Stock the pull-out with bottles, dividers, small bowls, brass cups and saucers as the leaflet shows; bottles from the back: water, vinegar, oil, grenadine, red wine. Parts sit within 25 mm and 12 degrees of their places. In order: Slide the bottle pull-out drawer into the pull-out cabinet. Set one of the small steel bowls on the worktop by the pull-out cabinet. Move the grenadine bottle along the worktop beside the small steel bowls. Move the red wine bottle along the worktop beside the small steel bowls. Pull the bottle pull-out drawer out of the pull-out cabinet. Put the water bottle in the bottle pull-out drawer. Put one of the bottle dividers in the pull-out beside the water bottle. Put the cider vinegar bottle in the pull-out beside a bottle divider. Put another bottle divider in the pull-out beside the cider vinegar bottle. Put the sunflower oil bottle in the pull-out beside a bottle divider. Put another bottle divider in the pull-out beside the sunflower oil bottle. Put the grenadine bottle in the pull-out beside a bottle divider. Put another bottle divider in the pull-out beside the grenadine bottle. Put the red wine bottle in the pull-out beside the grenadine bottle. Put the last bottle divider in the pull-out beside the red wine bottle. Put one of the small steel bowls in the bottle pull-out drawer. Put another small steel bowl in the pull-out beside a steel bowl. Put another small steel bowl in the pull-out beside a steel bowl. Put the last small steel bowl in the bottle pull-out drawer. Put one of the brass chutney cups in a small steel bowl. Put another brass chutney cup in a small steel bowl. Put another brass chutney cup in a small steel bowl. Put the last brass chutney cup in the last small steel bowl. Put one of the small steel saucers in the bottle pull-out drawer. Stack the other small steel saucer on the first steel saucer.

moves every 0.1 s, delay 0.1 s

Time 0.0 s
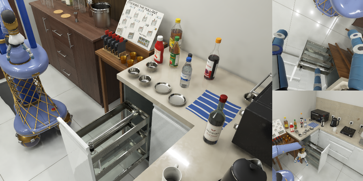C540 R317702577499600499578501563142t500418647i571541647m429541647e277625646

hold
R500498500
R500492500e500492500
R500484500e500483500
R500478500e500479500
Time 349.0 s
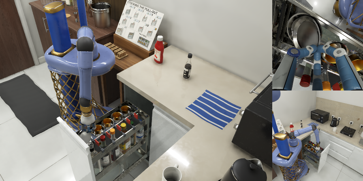C540 R423802504496600497573505569000t500490646i507503644m493503644e431663531

R500519500t500511494i498494497m500495498
R499517499i497493497m501493498
R498515499t500513493i495491495m503491496
R499511499i493489494m505489495
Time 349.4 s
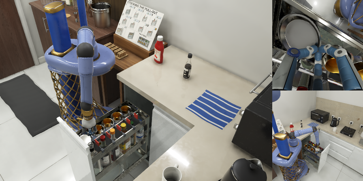C540 R423809505496600497573505569002t500491645i508506645m493506645e431668530

R499506500i492487492m506488493
Rt500511494m506487493
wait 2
Rt500505497i495494496m504494497
Rt500501500i500500501m501500500
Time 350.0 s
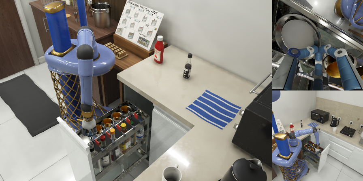C540 R423811505496600496573506569002t500493644i507506646m493507645e430671529

Rt500499500i501500500m499500500
Rt500498500i502500500m498500500
Rt500498500i502500499m497500499
Rt500498500
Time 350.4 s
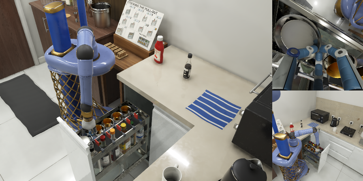C540 R423811504496600496573505568006t500491644i509508646m492509646e430671529

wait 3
Rm500499500
hold
hold
R500496500
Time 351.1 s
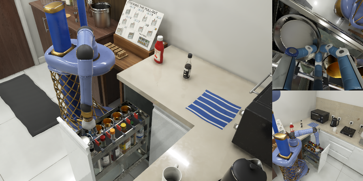C540 R423811504496600496573505569009t500489644i510508646m489509645e430671529

R500490499
R500482499
R499473500t500498500i503502500m498501500
R499464502t500490502i509504501m492504501e506467510
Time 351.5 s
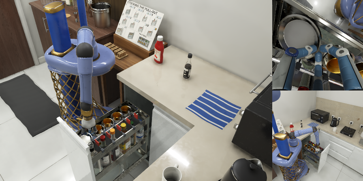C540 R423807504496600496573505569009t500489644i510508646m489508646e430667530

R499457504t500483502i514506501m486507501e507462514
R499453505t500480502i517508501m483508501e505458517
R499451507t500482500i516508500m484508500e504457521
R499450508t500489500m489505500
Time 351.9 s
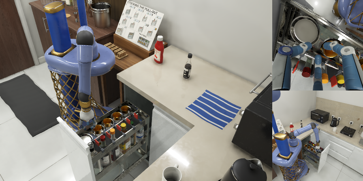C540 R422789506496600496573506568038t500472646i523514647m477514646e432650536

R499450509
R499450508
R499450508t500499500
R499453508
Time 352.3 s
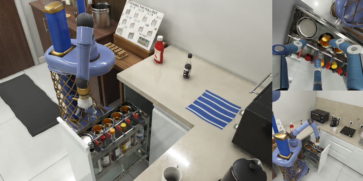C540 R422764510497600495573506568061t500462646i533519646m467519646e433627551

R499458507
R499468505
R500478503
R500488501e505495508
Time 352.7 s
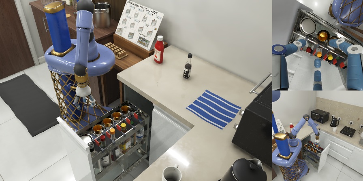C540 R421747513497600496573505568061t500461646i534519646m466519646e433618562

Re505499502
hold
hold
hold
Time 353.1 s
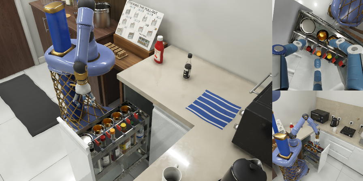C540 R421746513496600496573505568061t500461646i534519646m466519646e434618563

hold
hold
hold
hold
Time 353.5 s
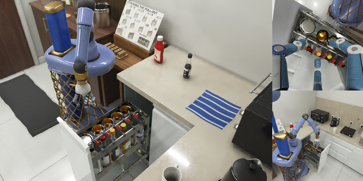C540 R421746513496600496573505568061t500461646i534519646m466519646e434618563

hold
hold
hold
hold
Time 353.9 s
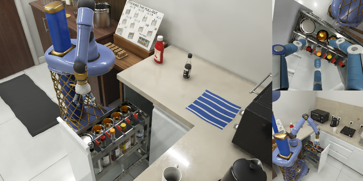C540 R421746513496600496573505568061t500461646i534519646m466519646e434618563

done
